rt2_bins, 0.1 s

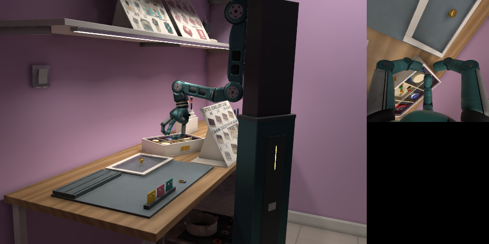R 315 203 123, 31 37 -88, 76 45 46, 25, tips 0 -21 137, 18 10 136, -18 10 136. Base. Camera -1090 1134 489, 80 -58 -17, -58 -81 2

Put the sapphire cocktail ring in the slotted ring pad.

0 112 139 128 130 143 111 213 128 128 128 128 128 128 128 128 128 128 128 128
